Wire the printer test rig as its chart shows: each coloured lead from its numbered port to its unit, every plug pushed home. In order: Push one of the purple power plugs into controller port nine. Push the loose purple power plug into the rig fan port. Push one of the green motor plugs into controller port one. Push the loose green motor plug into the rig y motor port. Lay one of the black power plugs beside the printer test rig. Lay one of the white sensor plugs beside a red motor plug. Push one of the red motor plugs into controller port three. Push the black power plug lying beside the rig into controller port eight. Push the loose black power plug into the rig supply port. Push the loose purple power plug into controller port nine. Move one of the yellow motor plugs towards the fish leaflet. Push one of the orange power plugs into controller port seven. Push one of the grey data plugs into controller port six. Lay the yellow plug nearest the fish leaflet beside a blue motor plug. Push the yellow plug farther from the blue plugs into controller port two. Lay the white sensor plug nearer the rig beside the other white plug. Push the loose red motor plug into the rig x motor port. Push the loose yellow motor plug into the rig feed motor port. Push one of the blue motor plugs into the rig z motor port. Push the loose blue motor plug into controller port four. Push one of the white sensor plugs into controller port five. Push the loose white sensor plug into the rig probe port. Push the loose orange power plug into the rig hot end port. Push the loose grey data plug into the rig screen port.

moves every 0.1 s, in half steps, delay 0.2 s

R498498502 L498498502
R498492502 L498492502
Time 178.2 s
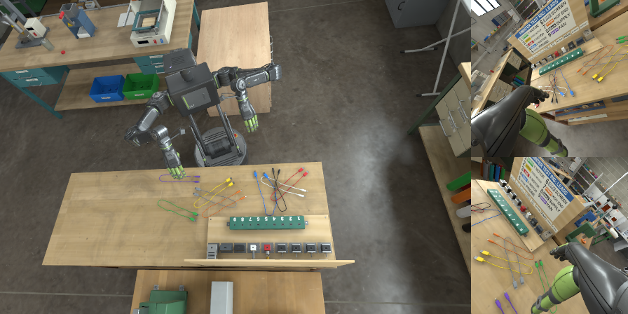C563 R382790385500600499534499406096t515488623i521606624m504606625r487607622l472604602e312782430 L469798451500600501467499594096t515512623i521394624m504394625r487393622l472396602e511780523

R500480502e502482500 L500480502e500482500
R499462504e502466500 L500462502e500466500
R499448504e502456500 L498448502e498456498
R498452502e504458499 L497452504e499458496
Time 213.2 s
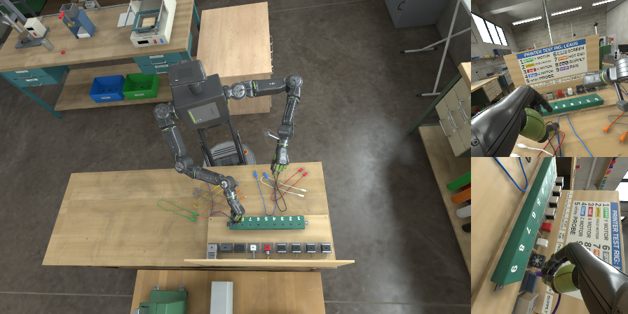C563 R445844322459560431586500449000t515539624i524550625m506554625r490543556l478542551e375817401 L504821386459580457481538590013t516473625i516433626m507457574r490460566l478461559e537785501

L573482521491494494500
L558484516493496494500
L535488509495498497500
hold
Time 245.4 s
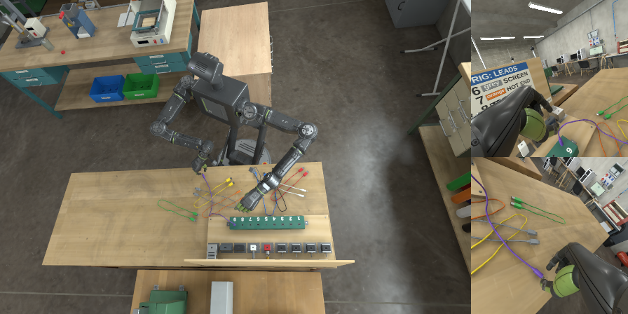C563 R391858405500600500417500444010t515529625i515564625m506543575r490540566l478539560e343790446 L455816337439578488545547576013t515473625i516433626m507457574r490460566l478461559e546777415

hold
R500500502
R498500502
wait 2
R500498502
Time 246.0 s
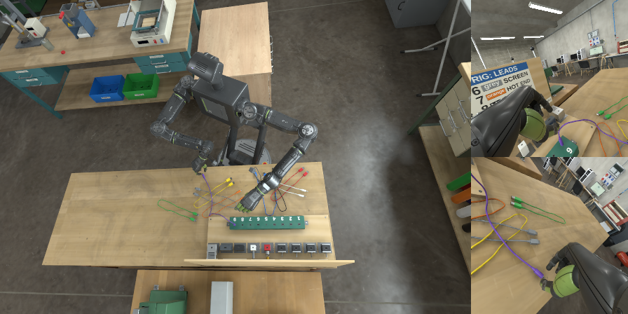C563 R390859404500600500417500444010t515529625i515564625m506543575r490540566l478539560e343790446 L455816337439578488545547576013t515473625i516433626m507457574r490460566l478461559e546777415

hold
Lt499502500i500497501m500500502
Lt499512502i500486502m499498516
Lt499526501i503473501m498486536
Lt500533499i506469499m497458546
Lt501528497i506476497m500446533
Li505487497m502458513
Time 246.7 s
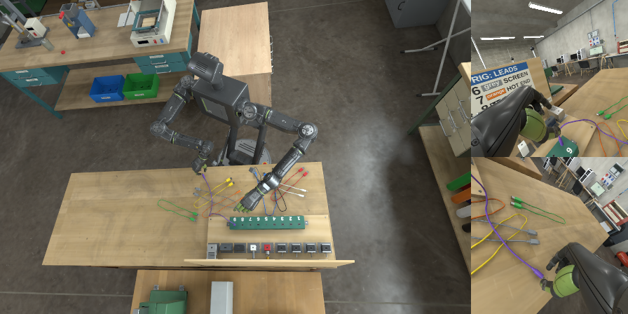C563 R390859404500600500417500444010t515529625i515564625m506543575r490540566l478539560e343790446 L455816337439578488545547576033t514485626i516418628m505455593r490460566l478461559e546777415

Lm502474501
hold
Li501498499
hold
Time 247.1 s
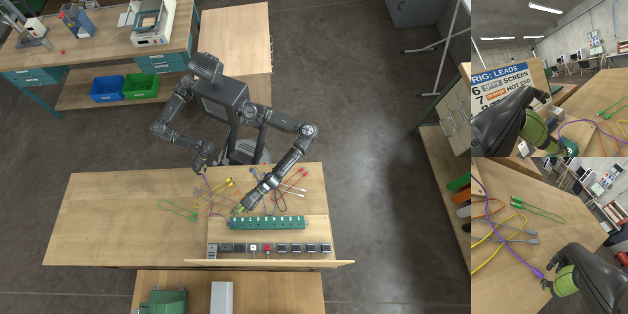C563 R391859404500600500417500444010t515529625i515564625m506543575r490540566l478539560e343790446 L455816337439578488545547576096t516512623i523396625m506400625r490460566l478461559e546777415

R498504502500504500500 Lt499486502i501507500m500509500
R488520498500510500500 Lt499482502i500510500m500512500
R485534495500516500500 Lt500484501m500512500
R488536498500518500500 Lt500489500i500510499m500512500
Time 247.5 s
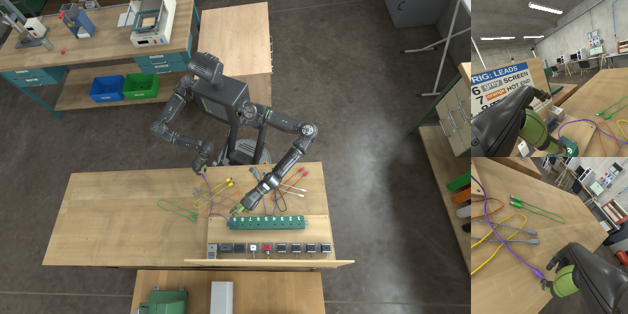C563 R390861404500600500415500447010t515529625i515564625m506543575r490540566l478539560e343792446 L455816337439578488545547576083t515501625i524405626m506402625r490460566l478461559e546777415

R496530501500516500500 Lt500488500i500511500m500512500
R500522502 Lt500486500i500512500m500512500
R500516502 Lt500488500i500512500m500512500
Lt500490500i500512500m500512500
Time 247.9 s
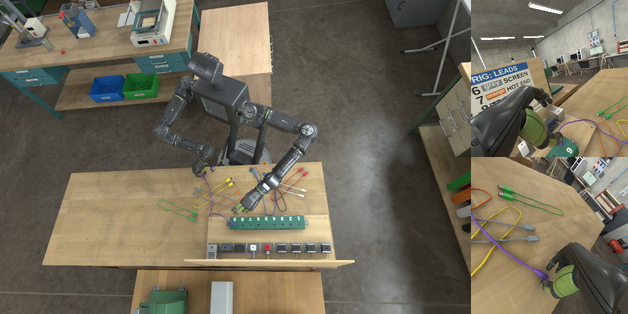C563 R388867403500600500410500456010t515529625i515565625m506543575r490540566l478539560e345796446 L455816337439578488545547576057t515488625i523416625m506415625r490460566l478461559e546777415

R499506504 Lt500491500i500512500m500512500
R499506504500500500500 Lt500500499i500501500m500501500
Rt500500499 Lt500500499i500502500m500501500
Lt500498500i500502500m500502500
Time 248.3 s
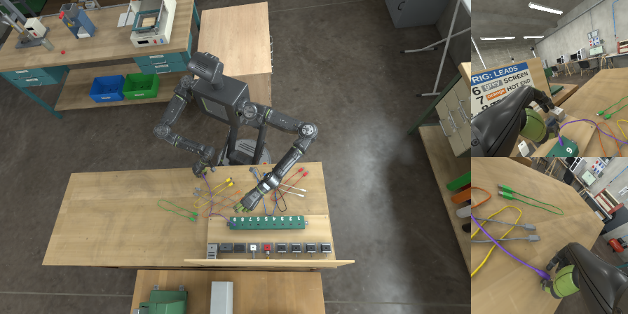C563 R388868403500600500410500457009t515529625i515564625m506543575r490540566l478539560e345797446 L455816337439578488545547576030t515475625i523431626m506430625r490460566l478461559e546777415

Lt501491499i500506499m500506499r500500499l501500499
L498496502t500500501i500502500m500501500l501500500
Rt500503500i500498500m500500499 Lt500499500i500502500m500501500r500500501
Rt501508498i501493498m500500497r500500497l501500498 Lt500502500i500500501r500500501l500500501
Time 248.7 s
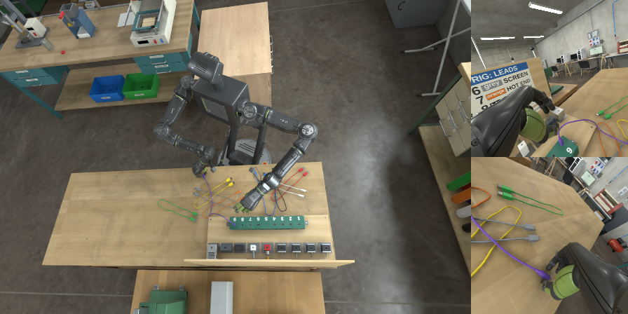C563 R388868403499600499410499457009t515529624i515564625m506543575r490540566l478539560e346797446 L455816337439578488545547576023t515471624i523434625m506432625r490460565l479461559e546777415

Rt501513497i502488497 Lt500496499i500502499m500502499
Rt500497501i500502501m500500499r500500499l501500500 Lt499500500i501500500m500502500
Rt499493502m500500502r500500502l500500502 Lt500501500i500499500
Rt499492502i499508502
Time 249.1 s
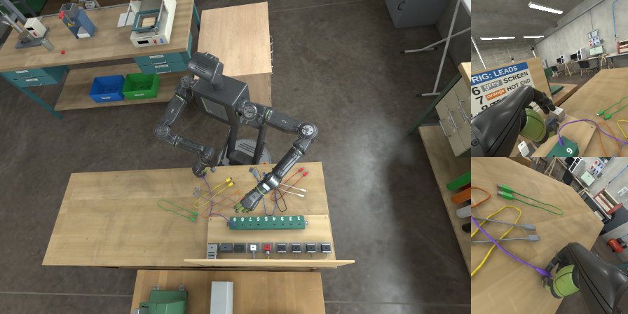C563 R388868403499600499410499457000t516536623i516559624m506543572r490540564l479539558e346798446 L455816337439578488545547576022t515471624i524435625m506433625r490460566l479461560e546777415

Rt499493502i498508502
Rt499499501i499502501
R497504504t500504501i500498501
Rt500505500i500497501
R499504504t500507499i500495500
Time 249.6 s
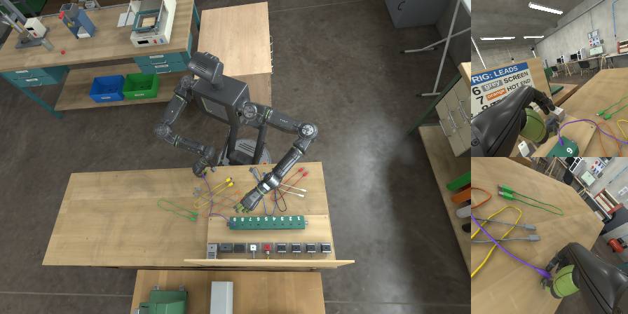C563 R388868403500600499410500457006t515531625i515561625m506543574r490540566l479539560e346797446 L455816337439578488545547576024t515473624i523433625m506434625r490460566l479461560e546777415

R499504504t500508499i501493500
Rt500502499i500497499
Rt501507498i501492497m500500499r500500499l500500499
Rt501512496i502487495m500500497r500500497l500500497
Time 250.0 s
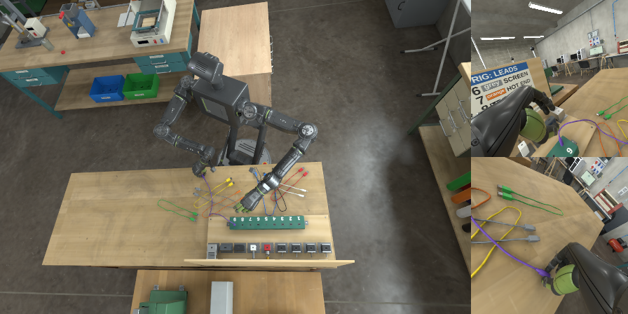C563 R388868403500600499410499457000t515535625i516558627m506543574r490540566l479539560e346797446 L455816337439578488545547576024t515473624i523433625m506434625r490460566l479461560e546777415

Rt502515495i503484494l501500497
Rm500500497r500500497
Rm500500497r500500497l501501497
R501500504m500500497
